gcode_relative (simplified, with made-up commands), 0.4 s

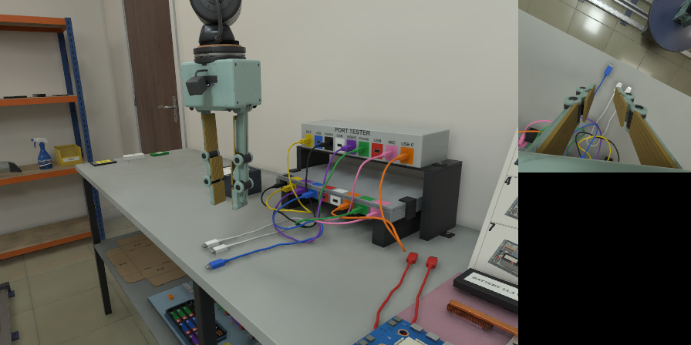R 595 -356 139, 0 1 -100, -31 95 1, 42. Camera 268 -917 343, 56 79 -25, 81 -59 -4

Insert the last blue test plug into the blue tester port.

G91 G1 X-27.4 Y-4.7 Z-33.4 A-0.1 B-0.4 C-17.9 S41.9
